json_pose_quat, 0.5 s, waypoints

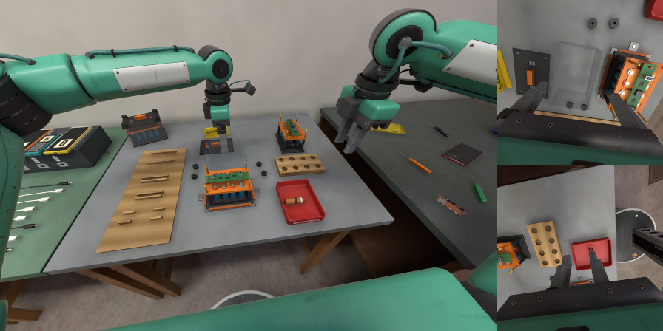R 429 -298 204, 0 0 -100, -100 0 0, 31. L 590 3 139, 0 0 -100, -100 0 0, 110. Base. Head -8 45. Camera 136 -13 456, 70 -10 -71, -14 -99 0
{"right": {"position": [0.429, -0.298, 0.204], "rotation": [0.002, 0.709, -0.706, -0.001], "gripper": 0.031}, "left": {"position": [0.590, 0.003, 0.139], "rotation": [0.001, 0.708, -0.707, -0.001], "gripper": 0.110}, "base": [0.000, 0.000, 0.000], "head": [-0.144, 0.779]}

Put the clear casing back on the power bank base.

{"right": {"rotation": [0.003, 0.709, -0.705, 0.000]}, "left": {"position": [0.603, 0.003, 0.113], "rotation": [-0.002, 0.708, -0.706, 0.001]}, "head": [-0.142, 0.779]}
